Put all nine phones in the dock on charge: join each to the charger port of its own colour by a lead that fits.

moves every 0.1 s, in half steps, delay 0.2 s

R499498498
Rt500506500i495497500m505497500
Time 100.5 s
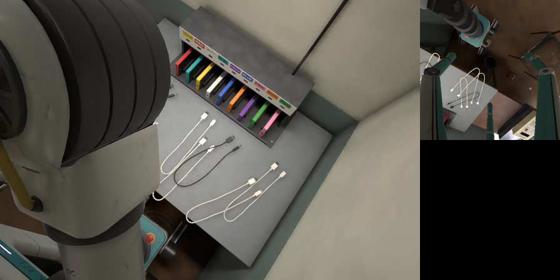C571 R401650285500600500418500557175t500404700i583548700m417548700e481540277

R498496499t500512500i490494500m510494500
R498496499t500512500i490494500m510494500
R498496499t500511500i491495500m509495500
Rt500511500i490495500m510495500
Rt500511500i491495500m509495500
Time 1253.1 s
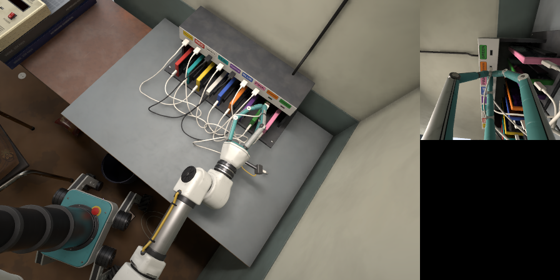C571 R555676336552495585462588529002t500492699i507506699m496503698e457663205

R486488502501498498500e438534558
R484488503503496497500e457522544
hold
hold
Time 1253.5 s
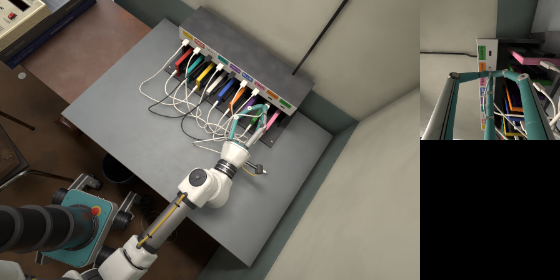C571 R555676336552495585462588528002t500492699i507506699m496503698e447670215

hold
hold
hold
hold
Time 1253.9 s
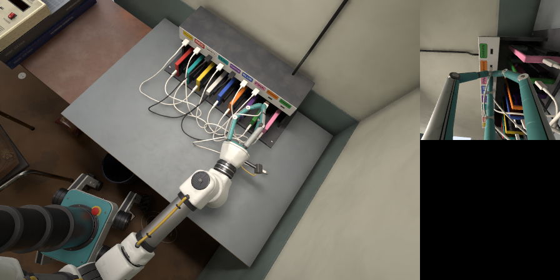C571 R554675337551494586462588529002t500492699i507506699m496503698e444671218

R503498497500490500500
R509498495501478502500
R515496495500470500500
R516494499500468500500
R514492504500472500500
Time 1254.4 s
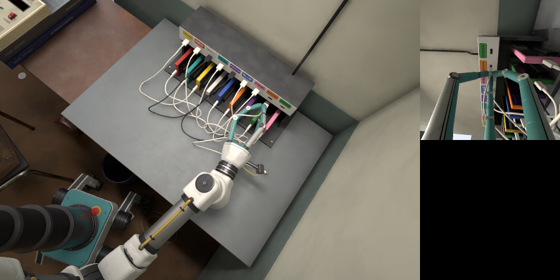C571 R554676337546495589460588526002t500492699i507506699m496503698e449670216

R510492505500476500500
R506494505500484500500
R504496505
hold
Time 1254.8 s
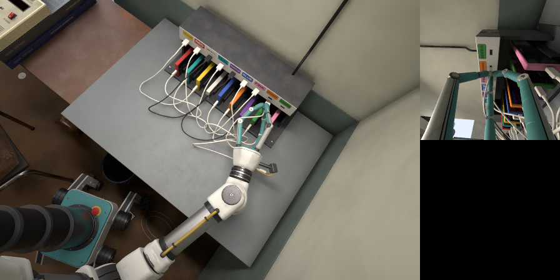C571 R556676338532494595456588520002t500492699i507506699m496503698e457668218

hold
hold
hold
hold
